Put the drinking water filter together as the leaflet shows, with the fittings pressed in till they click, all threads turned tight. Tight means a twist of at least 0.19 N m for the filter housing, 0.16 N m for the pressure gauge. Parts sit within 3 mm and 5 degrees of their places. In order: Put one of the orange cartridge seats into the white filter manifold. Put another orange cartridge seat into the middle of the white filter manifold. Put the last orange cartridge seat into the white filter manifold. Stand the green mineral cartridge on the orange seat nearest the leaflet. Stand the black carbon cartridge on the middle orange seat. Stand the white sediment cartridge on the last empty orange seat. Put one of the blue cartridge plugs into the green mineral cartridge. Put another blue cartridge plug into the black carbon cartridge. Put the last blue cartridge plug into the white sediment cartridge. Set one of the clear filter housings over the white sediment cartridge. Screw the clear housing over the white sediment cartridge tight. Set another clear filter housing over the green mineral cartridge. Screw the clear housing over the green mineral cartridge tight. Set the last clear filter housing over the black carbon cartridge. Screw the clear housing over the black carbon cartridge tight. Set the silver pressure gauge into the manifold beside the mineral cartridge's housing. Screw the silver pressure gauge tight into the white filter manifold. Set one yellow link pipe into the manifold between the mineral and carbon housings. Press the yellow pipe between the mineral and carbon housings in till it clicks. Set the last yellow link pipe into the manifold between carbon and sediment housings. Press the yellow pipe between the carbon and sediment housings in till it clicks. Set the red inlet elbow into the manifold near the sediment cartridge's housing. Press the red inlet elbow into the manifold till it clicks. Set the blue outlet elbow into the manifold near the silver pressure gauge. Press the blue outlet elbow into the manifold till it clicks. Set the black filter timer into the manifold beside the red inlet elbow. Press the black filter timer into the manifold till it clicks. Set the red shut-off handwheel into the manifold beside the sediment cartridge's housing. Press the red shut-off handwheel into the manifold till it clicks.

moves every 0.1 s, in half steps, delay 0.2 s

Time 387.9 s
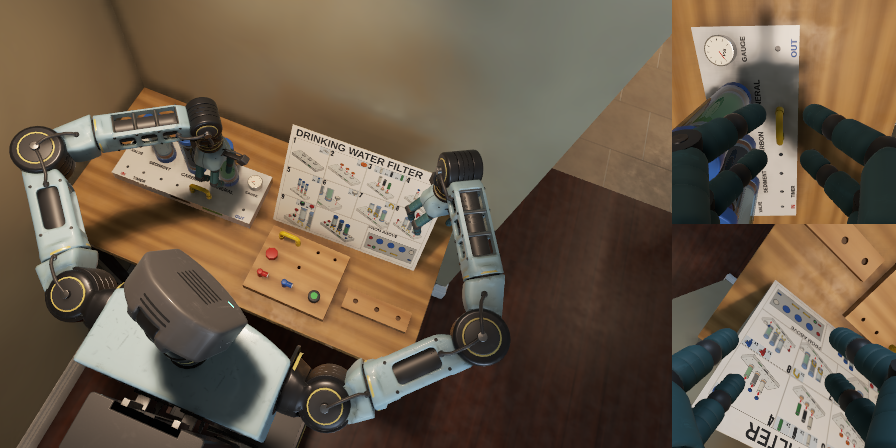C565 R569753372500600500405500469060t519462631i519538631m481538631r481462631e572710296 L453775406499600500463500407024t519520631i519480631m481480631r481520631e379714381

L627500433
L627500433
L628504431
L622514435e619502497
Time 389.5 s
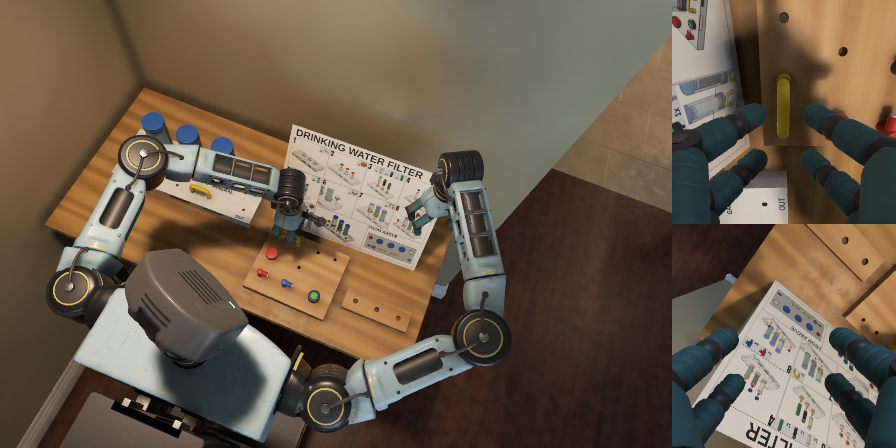C565 R569753372500600500405500469060t519462631i519538631m481538631r481462631e572710296 L490803386500600500461500408024t519520631i519480631m481480631r481520631e417725384

hold
L496500500
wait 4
L496512498
L494526499
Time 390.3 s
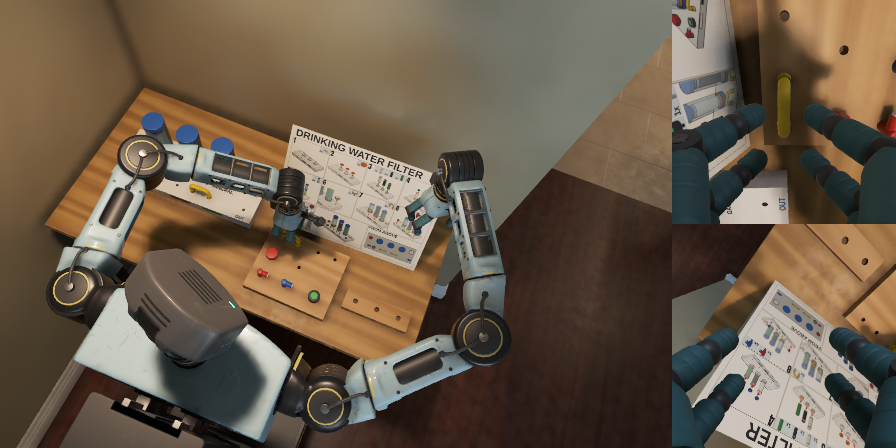C565 R569753372500600500405500469060t519462631i519538631m481538631r481462631e572710296 L490803387500600500461500408024t519520631i519480631m481480631r481520631e416725384

L494544499
L493554501
L494554499
L494546498
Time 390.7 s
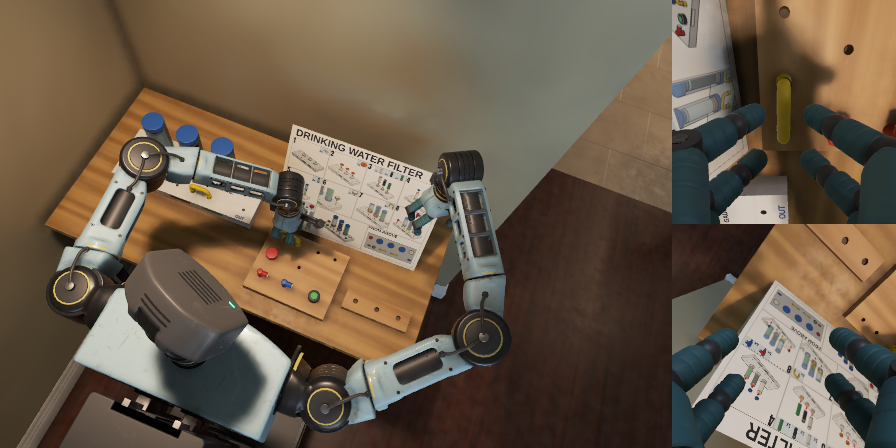C565 R569753372500600500405500469060t519462631i519538631m481538631r481462631e572710296 L489810387500600500461500408024t519520631i519480631m481480631r481520631e417728384

L496530498
hold
hold
hold
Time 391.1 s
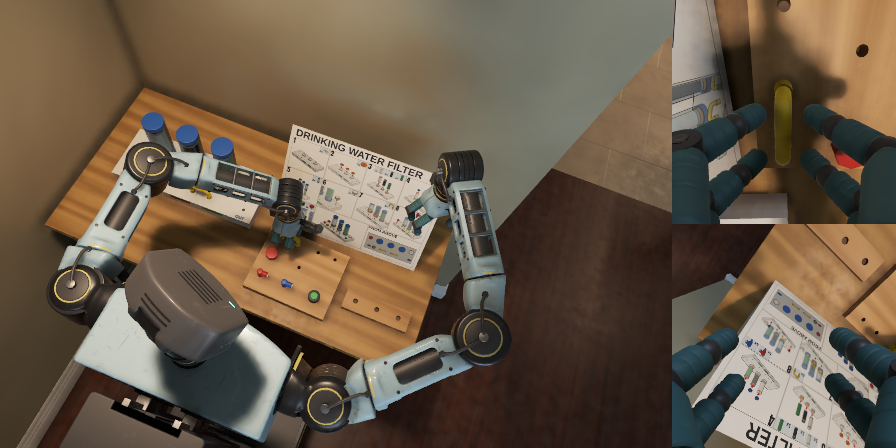C565 R569753372500600500405500469060t519462631i519538631m481538631r481462631e572710296 L489815387500600500461500408024t519520631i519480631m481480631r481520631e418731384

hold
Lt500496500i500505500m500505500r500495500
hold
Lt500496500i500505500
Lt500496500i500505500m500505500r500495500
Lt500496500i500505500m500505500r500495500
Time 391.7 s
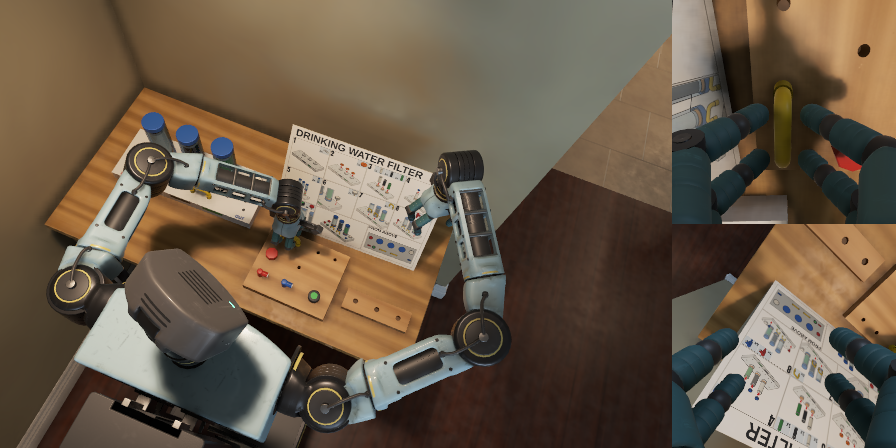C565 R569753372500600500405500469060t519462631i519538631m481538631r481462631e572710296 L489815387500600500461500408017t519517631i519484631m481484631r481517631e418731384

Lt500496500i500505500m500505500r500495500
Lt500496500i500505500m500505500r500495500
Lt500497499i500506498m500505498r500495498
Lt500492496i500515493m500514493r500486493
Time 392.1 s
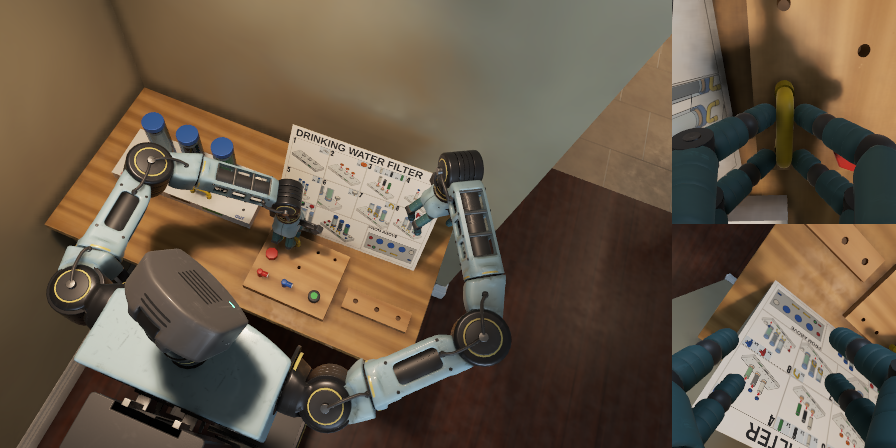C565 R569753372500600500405500469060t519462631i519538631m481538631r481462631e572710296 L489815387500600500461500408009t519513631i519488632m481487631r481513631e418731384

L498496499t500486493i500523487m500522488r500478488
L498480499t500485493i500524487m500523488r500477488
L498458499i500523487
L498430499e493462501
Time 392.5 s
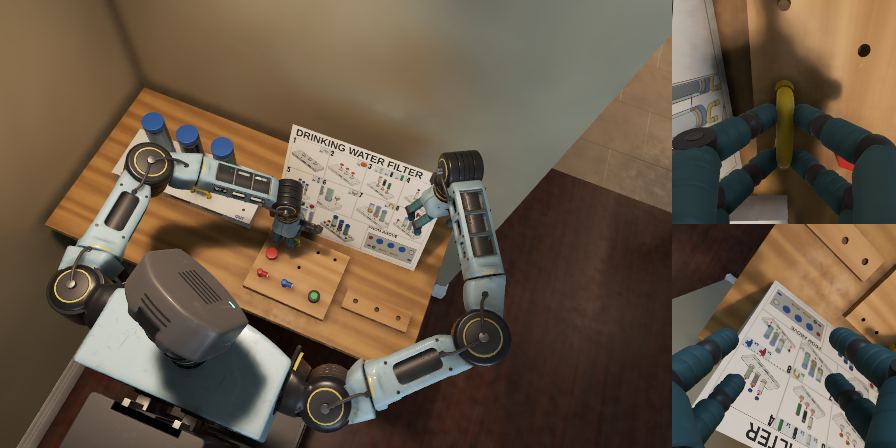C565 R569753372500600500405500469060t519462631i519538631m481538631r481462631e572710296 L489815387500600500461500408006t519512630i519490631m481489631r481511631e418731384

L497404497t500486494e488448502
L499382497i500522488e485440500
L496368500500498500500e486438498
L486366503499488502500e476438496
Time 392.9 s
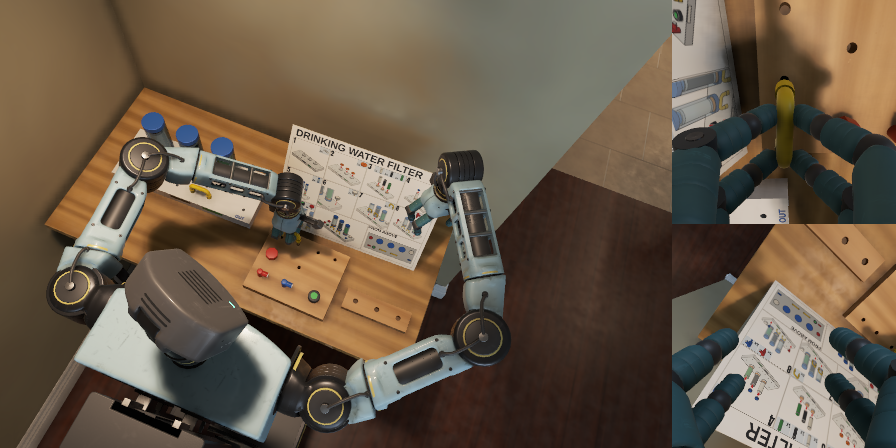C565 R569753372500600500405500469060t519462631i519538631m481538631r481462631e572710296 L489801387501600501461501408006t519512630i519490631m481489631r481511631e415724384

L472374510497474501500e467444497
L447408521497448501500e451454498
L427444532500426500500
L411476540499408502500
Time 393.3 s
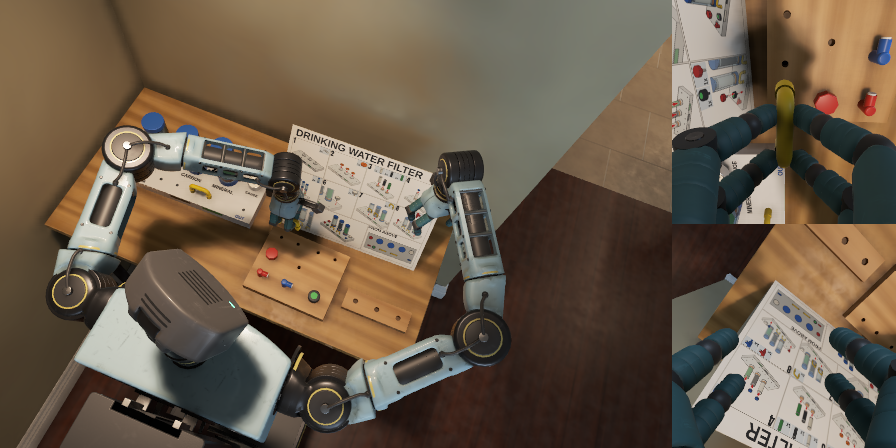C565 R569753372500600500405500469060t519462631i519538631m481538631r481462631e572710296 L486781388501600500473500404006t519512630i519490631m481489631r481511631e410714384

L403492543500402500500
L403498543500400500500
L401500542500400500500
L404500541499400502500
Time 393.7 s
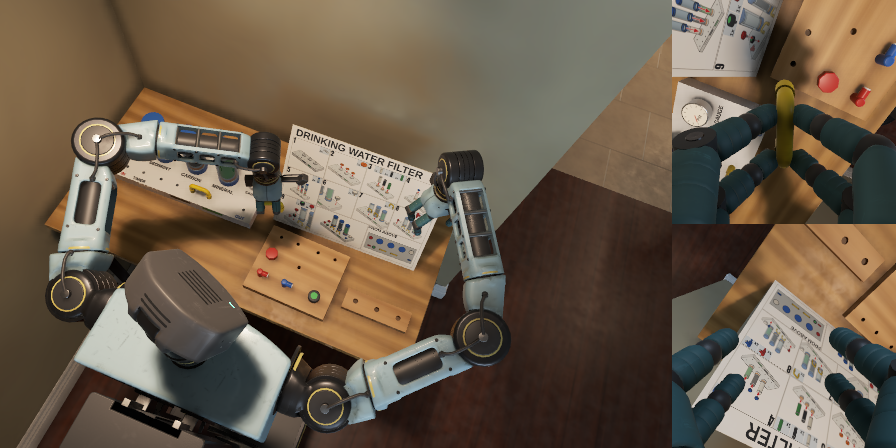C565 R569753372500600500405500469060t519462631i519538631m481538631r481462631e572710296 L474778394501600500517500402006t519512630i519490631m481489631r481511631e396711384

L403500543499398502500e428494484
L403500543499398502500
L403498543500398500500
L404498541500400500500
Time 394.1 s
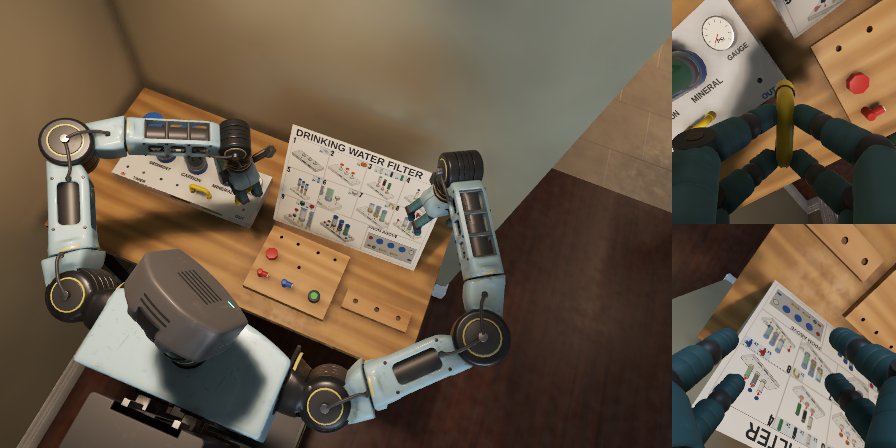C565 R569753372500600500405500469060t519462631i519538631m481538631r481462631e572710296 L456779403500600500573500431006t519512630i519490631m481489631r481511631e383711382

L404498541499400502500
L404500541499400502500
L403500543501400503500
L403500543501400503500e450506474
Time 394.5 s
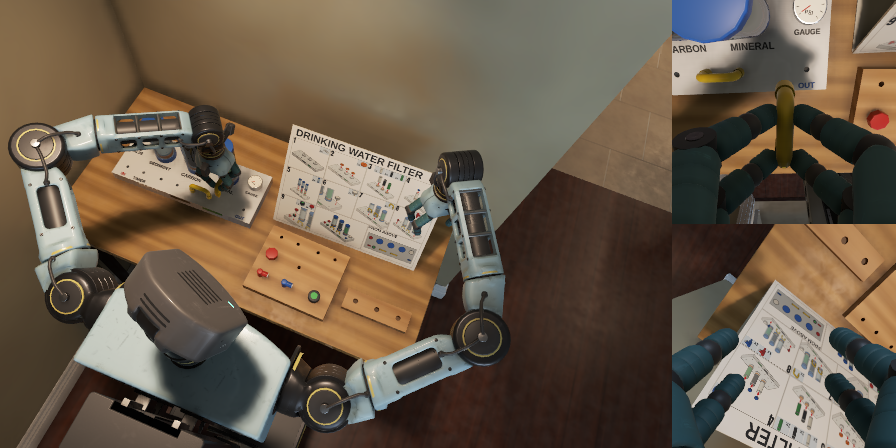C565 R569753372500600500405500469060t519462631i519538631m481538631r481462631e572710296 L441778410500600500598499481006t519512630i519490631m481489631r481511631e372712378

L404500541501400503500e455504474
L404498541500400500500
L406498542500398500500
L404498541500398500500
